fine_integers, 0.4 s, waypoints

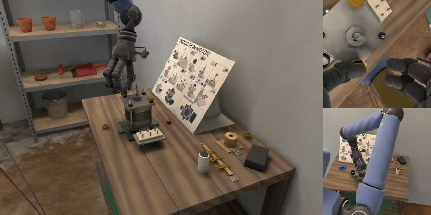R 603 -45 165, -27 -31 -91, -59 -70 41, 30, tips 0 -30 160, 15 23 160, -15 23 160. Base. Camera 482 -881 542, 28 84 -47, 95 -31 0
60281,-4507,16525,25732,-9497,-2107,3045,0,-2958,15980,1517,2332,16025,-1517,2342,15985,0,0,0

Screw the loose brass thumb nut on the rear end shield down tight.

63220,-2952,16135,30364,-4648,-302,2784,0,-2579,15940,1517,2397,16014,-1517,2353,15977,6,-18,-1
